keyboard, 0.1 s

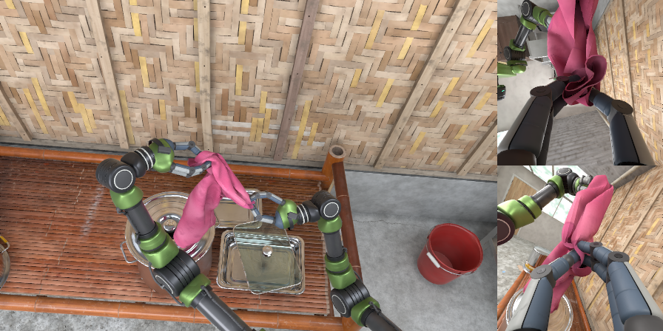R 92 1113 697, -94 -30 17, 32 -56 76, 0, tips 0 -4 146, 12 5 146, -12 6 147. L -49 948 713, 94 33 12, -3 -26 96, 0, tips 0 7 145, 12 -8 148, -12 -8 149. Camera 1783, 6 80 60, 100 -7 0

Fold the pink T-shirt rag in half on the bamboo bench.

R> a2 f1 L> r1
